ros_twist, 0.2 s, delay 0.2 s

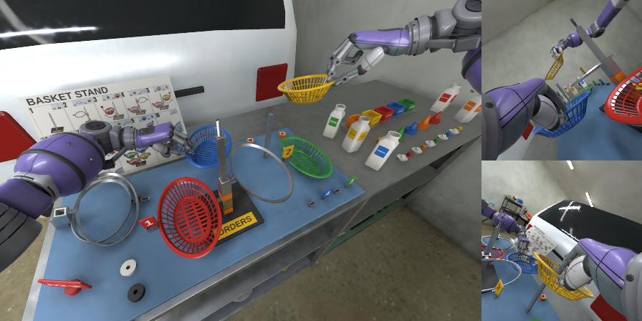R 578 -324 1114, 22 43 -88, 55 69 47, 0, tips 14 41 123, 21 54 125, 2 52 124, -11 43 55. L 630 66 907, 7 -64 -77, -3 77 -64, 0, tips 16 -42 122, 24 -55 125, 7 -54 124, -10 -43 55. Base. Head -11 44. Camera 180 -16 1273, 71 -14 -69, -19 -98 0

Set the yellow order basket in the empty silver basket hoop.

right_twist: {linear: {x: 0.000, y: 0.000, z: 0.000}, angular: {x: 0.00, y: 0.00, z: 0.00}}
right_gripper: {position: 0.000}
right_thumb: {thumb_x: 0.000, thumb_y: 0.000, thumb_z: 0.000}
right_index: {index_x: 0.000, index_y: 0.000, index_z: 0.000}
right_middle: {middle_x: 0.000, middle_y: 0.000, middle_z: 0.000}
right_ring: {ring_x: 0.000, ring_y: 0.000, ring_z: 0.000}
left_twist: {linear: {x: 0.003, y: -0.001, z: -0.036}, angular: {x: 0.36, y: 0.02, z: 0.00}}
left_gripper: {position: 0.000}
left_thumb: {thumb_x: -0.001, thumb_y: 0.002, thumb_z: 0.005}
left_index: {index_x: 0.000, index_y: 0.000, index_z: 0.000}
left_middle: {middle_x: 0.000, middle_y: 0.000, middle_z: 0.000}
left_ring: {ring_x: 0.000, ring_y: 0.000, ring_z: 0.000}
cmd_vel: {linear: {x: 0.000, y: 0.000}, angular: {z: 0.00}}
head: {pan: 0.00, tilt: 0.00}
